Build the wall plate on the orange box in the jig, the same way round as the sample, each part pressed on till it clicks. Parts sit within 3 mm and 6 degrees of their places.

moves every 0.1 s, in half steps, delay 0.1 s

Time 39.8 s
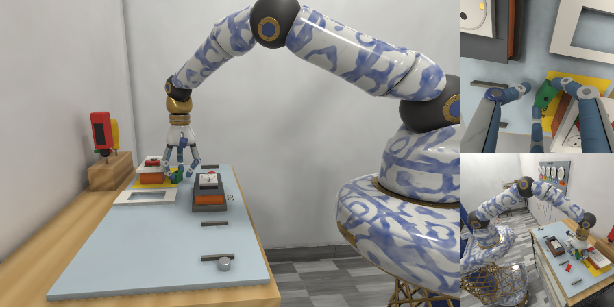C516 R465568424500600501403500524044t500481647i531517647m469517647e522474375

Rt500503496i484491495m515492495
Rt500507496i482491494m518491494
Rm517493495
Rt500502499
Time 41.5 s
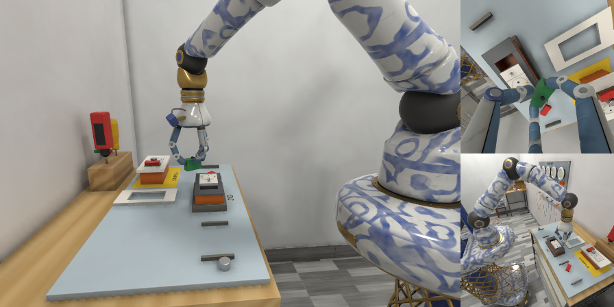C516 R479551401500600501445499583034t500485642i528509646m471510646e534456354

R545486430499564498500
R540498437499554498500
R526514456499534498500
R513526477499516498500
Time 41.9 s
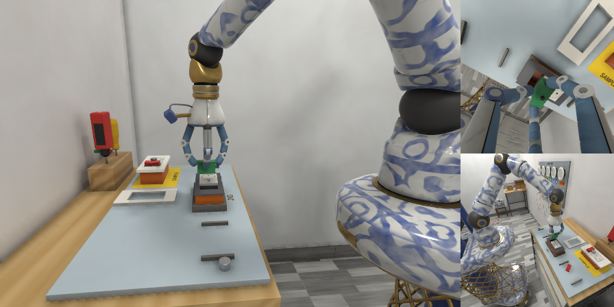C516 R488549387500600500486500599034t500485642i528509646m471510646e543450341

R504528492
R502520499
R500510500
R500504500
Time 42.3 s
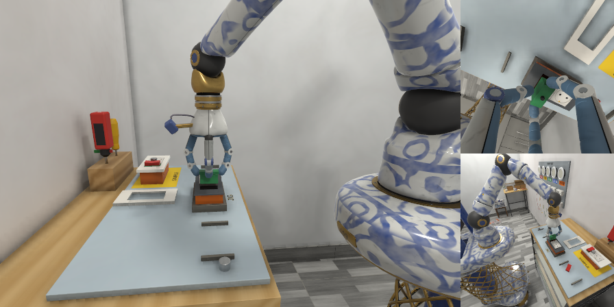C516 R490554385500600500490500599034t500485642i528509646m471510646e543451339

hold
hold
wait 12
R499504503507500500500
R498508504513502498500
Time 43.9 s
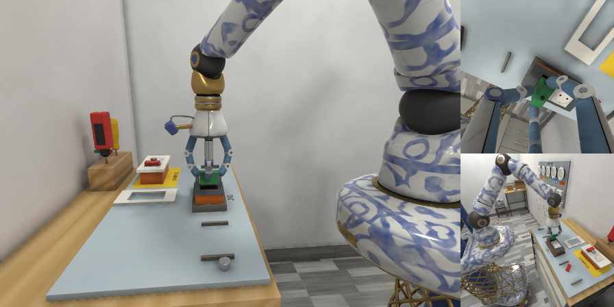C516 R489554385500600500490500599034t500485642i528509646m471510646e542451339

R498512501
R500514500
R500516500
R500516500
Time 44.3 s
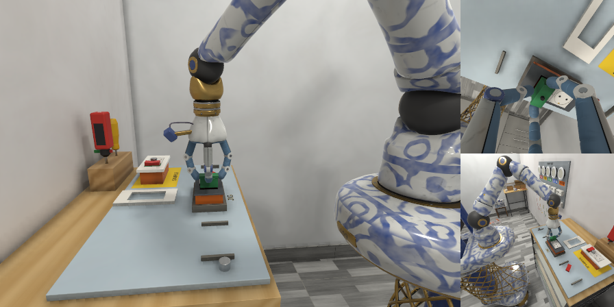C516 R489557386501600505491495599034t500485642i528509646m471510646e542453336

R500512500
R500508500
R500506500
hold
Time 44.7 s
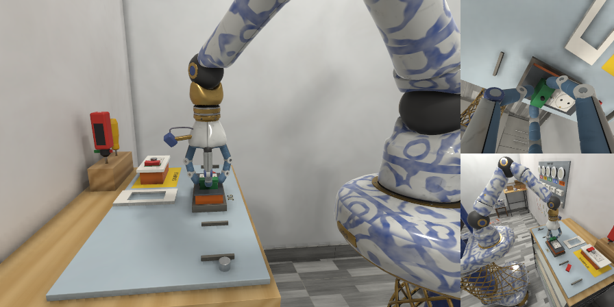C516 R489559386501600505491495599034t500485642i528509646m471510646e540454336

hold
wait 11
Ri485495495m516495495
Rt500495502i490498497m511497497
R502500499t500484504i498506500m502503500
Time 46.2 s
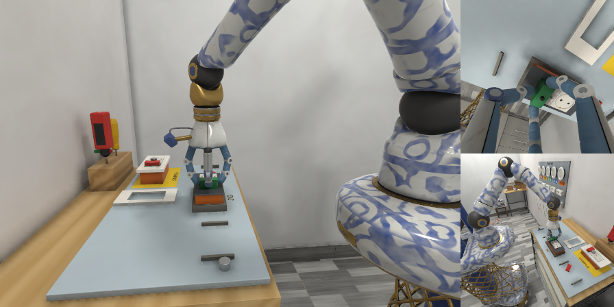C516 R489559386501600506491495599034t500485642i528508646m471509646e540454336

Rt500477504i505511501m495508501
Rt500481503i506511501m493509501
R500500500t500489501i507509500m494508500
R498496501i504504500m498505500
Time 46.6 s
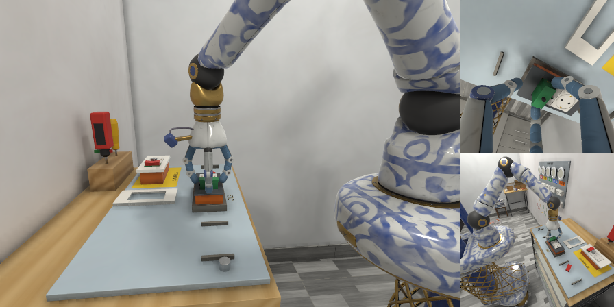C516 R489560386501600505491495599060t500462647i533518647m466516647e540454336

R500490500t500504500i496498500m505500500
R500482500t500511500i490494500m510496500
R500476500t500513500i489494500m510494500
R500480500496500501500t500508500i490494500m510494500
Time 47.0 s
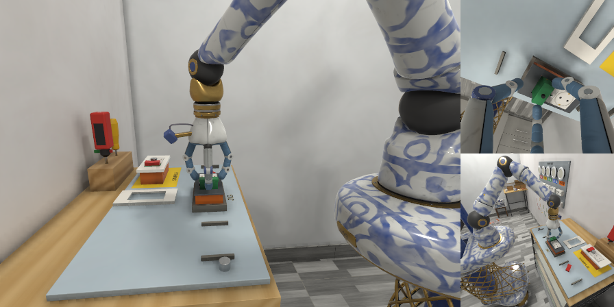C516 R489557386501600505490495599051t500468647i529517647m471517647e541453336

R500486500490500499500t500506500i495497500m504497500
R501494502486498500500i496498500m504498500
R502498499484498498500t500505498i496497498m504498498
R502502499487500499500t500501500i498499500m502499500
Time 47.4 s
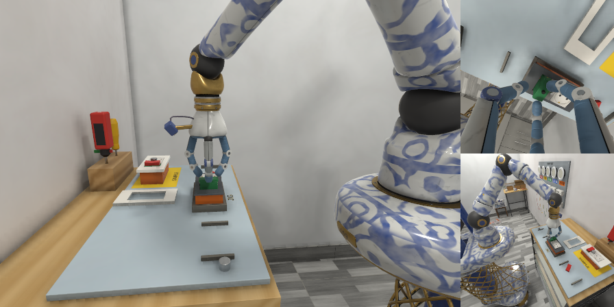C516 R489554386501600497490503599034t500476647i522513647m477513647e542451340

R501504502490500499500
R501506502m500500501
R500510500
R502514499e494510494
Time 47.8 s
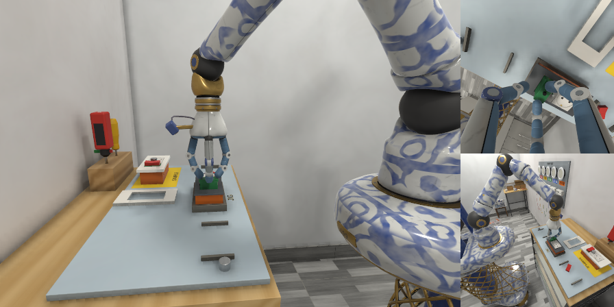C516 R490555385502600492490508599032t500476647i521512647m479512647e540451344

R502516499
R500520500
R500522500i500501500
R502522499
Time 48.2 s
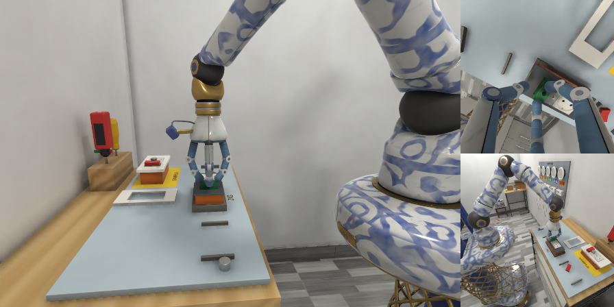C516 R490558386501600492490508599031t500476647i520511646m479511646e539453343

R501526497i501502501m500502501
R499528498i500503502
R500526500m500504502
Ri502504503m499504503
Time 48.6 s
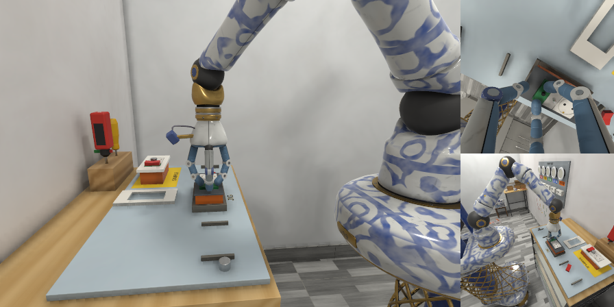C516 R490560385502600492490508599029t500476647i519509645m480509645e538454343

Ri502505503m498505503
Ri502506503m498506503
hold
R499512498i503507504m497507504
R499492498m497507504
R497468499499494498500t500497499i506508503m494509503
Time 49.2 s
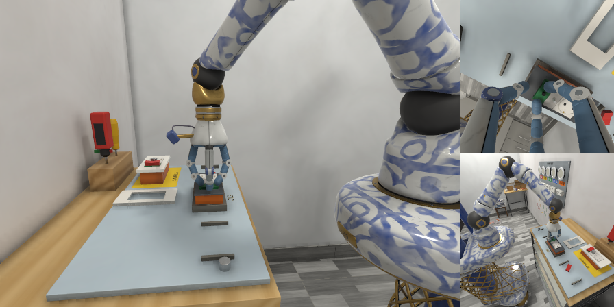C516 R490560385501600492490508599030t500476647i519511646m481511646e538454343

R489458505500476500500t500492500i510507501m490507501
R474462508501456502500t500487500i511504499m489504499
R452486515504436502500t500484500i513504498m487504498
R438506519504422502500t500483500i514506498m486505498e462530523
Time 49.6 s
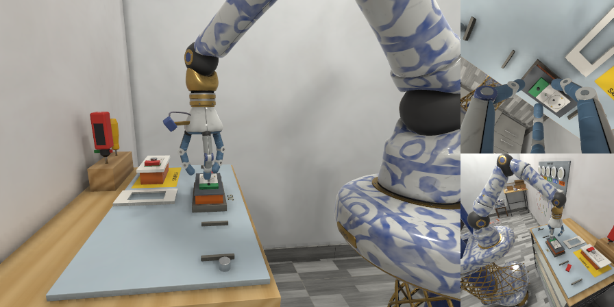C516 R485552386503600493466507594055t500466647i530519648m470519648e540452345

R436516519504416502500t500482500i515508499m485508499
R438520519505414504500t500484500i514508500m486508500
R441520520503414505500i509505500
R438520519502414506500
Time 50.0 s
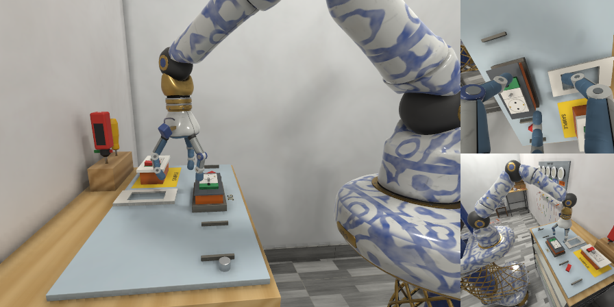C516 R472556391504600499417504556094t500444647i547528647m453528647e532459351

R434524520502414506500
R435530521502420506500
R449534517499444506500
R467532512499470503500
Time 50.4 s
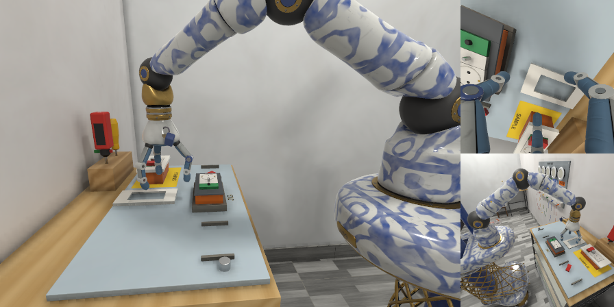C516 R458562396501600500400501498100t500442647i550529647m450529647e525467360

R484524505499488503500
R496518501
R500510500
hold
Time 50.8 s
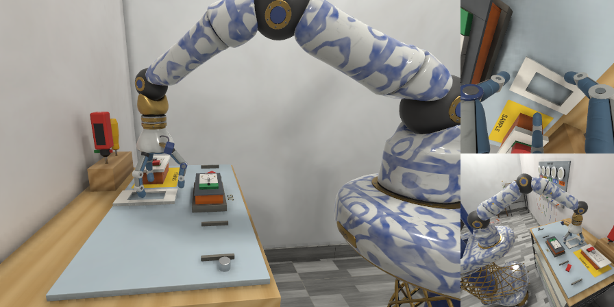C516 R455567397500600500401500489100t500442647i550529647m450529647e522472363

hold
hold
hold
R500508500502500499500
R501518502e493512490
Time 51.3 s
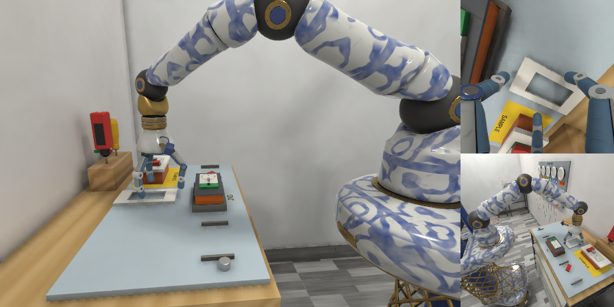C516 R455567397500600500401500490100t500442647i550529647m450529647e522472363

R500522500e493514493
R500520500
R501518502
R500514500t500505500i498499500m501499500
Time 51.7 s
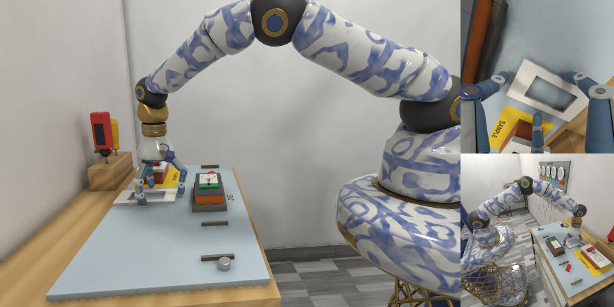C516 R455571397500600500401500490100t500442647i550529647m450529647e520475362

R500508500t500510500i494496500m506496500
R500504500t500511500i490494500m509494500
Rt500498500i499500500m500500499
Rt500499500i495497500m504498500
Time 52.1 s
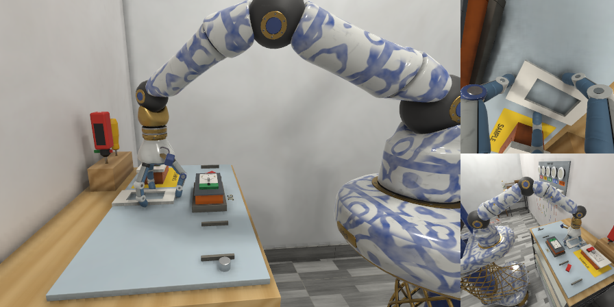C516 R455573397500600500401500490088t500451647i546527647m454526647e520476363

Rt500506499i488493499m511494499
Rt500513499i482490498m517490498
hold
Rt500514498i479489496m520490497
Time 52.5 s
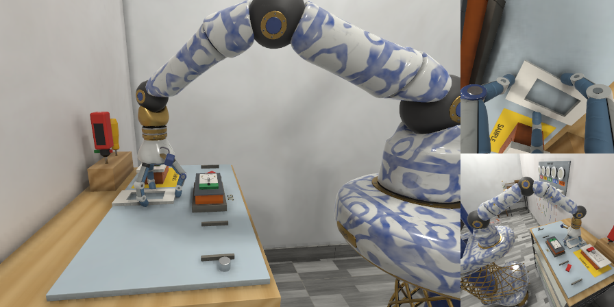C516 R455573397500600500401500490084t500452647i545525647m456525647e520476363

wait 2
R503480501t500512498
R506460498500504500500
R520444494503526501500
R535442491503552501500
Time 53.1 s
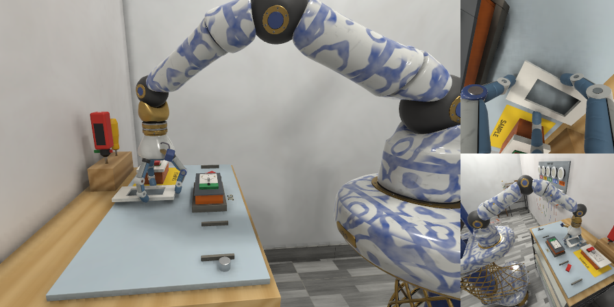C516 R455569397500600500400500491083t500452646i544525646m456525647e521473362

R544452487503566501500
R546464486503568501500
R548472485503570501500e528468455
R549476487503570501500i479490496m521491496e527476453
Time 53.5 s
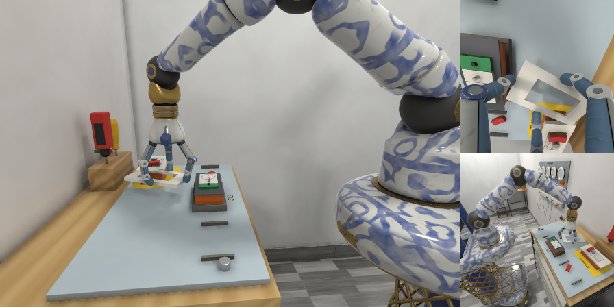C516 R464559394499600503406498535083t500452646i544525646m456525647e528463354

R546478486503570498500
R546478486503570498500
R549476487503570498500
R552478487502568499500
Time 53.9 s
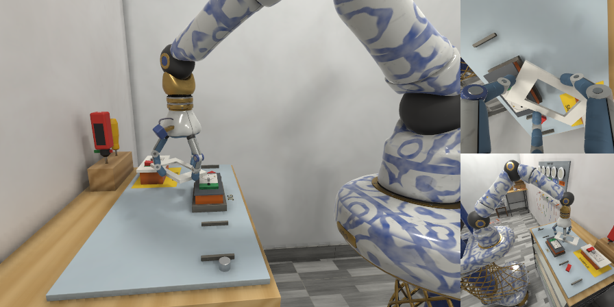C516 R475554391501600505437497578083t500452646i544525646m456525647e534458345

R552488487501564497500
R549498487502556496500
R536512488502538496500i479491497m521492497
R520522494502520499500e496510483
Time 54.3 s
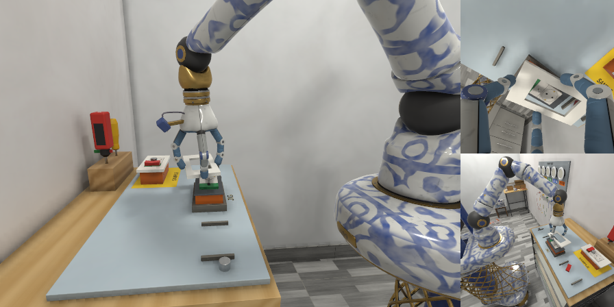C516 R486551388505600505480496598083t500453646i544525646m456525647e540454339

R507524500500508500500
R503520501
R500512500
R500504500
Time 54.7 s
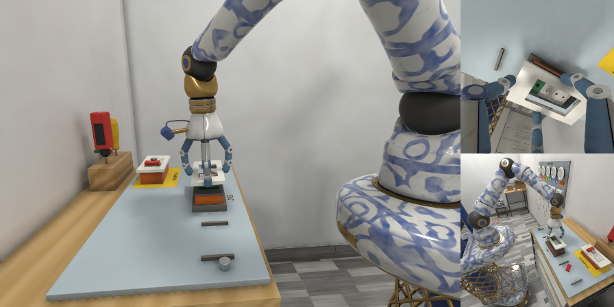C516 R489556388506600505490496599083t500453646i544525647m456525647e539456337

hold
Ri478492496
hold
hold
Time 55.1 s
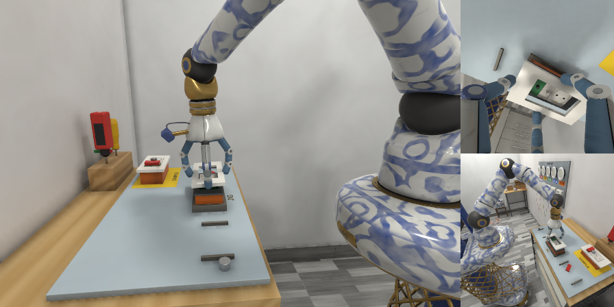C516 R489556388506600505489496599083t500453646i544526647m456525647e539456337

R500512500502500499500
R498524501502500496500
R498522501502500496500
R501514502m522492496
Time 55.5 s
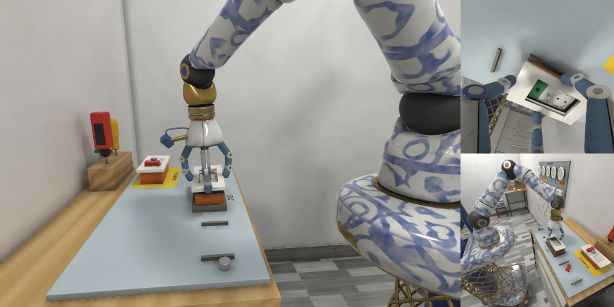C516 R489560388508599506489495599083t500453646i544526647m456525647e537458336

hold
R502502503
R504502507
R507500510
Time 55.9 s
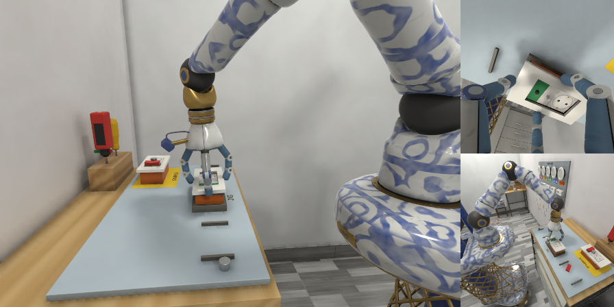C516 R489561388508599506489494599083t500453646i544526647m456525647e536459336

R507500507499500506500
R506502506496500508500
R503502505494500509500
R503504505496500508500
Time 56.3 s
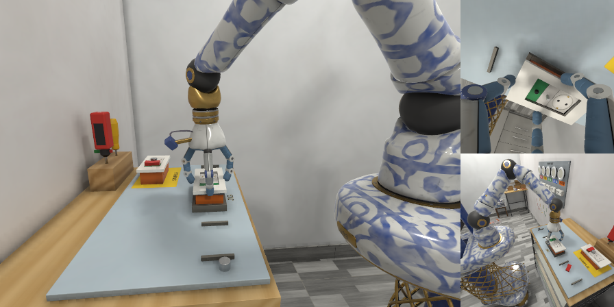C516 R490561389504600504489496599083t500452646i545525646m457525646e537457338

R502504503498500504500i478493497m521494497
R501506502
R500504500
hold
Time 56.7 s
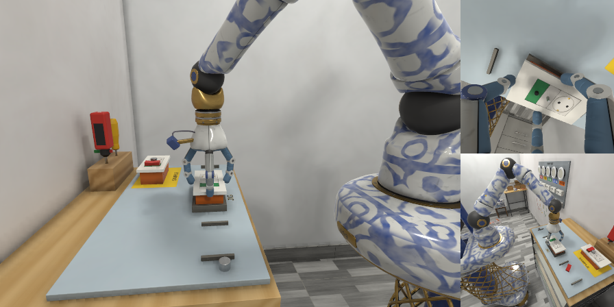C516 R490562389501600502489498599083t500452646i545525646m457525646e538456340

hold
Rt500508499i483494498m516495498
R499498503t500503500i494498500m505498500
Rt500499500i501500500m499500500
R501498502t500499500i501501500m499501500
Rt500499500i501501500m499501500
Rt500498500i501502500m498502500
R500496500t500493500i504504500m496503500
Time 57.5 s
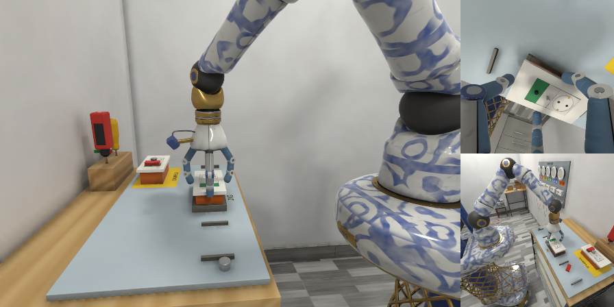C516 R490562389501600502489498599088t500450646i547526647m455526647e538456340

R500492500t500499500i500502500m503499500
R500486500m509495500
R501484502t500501500i499500500m510494500
R501488504497500499500t500499500i501500500m510494500
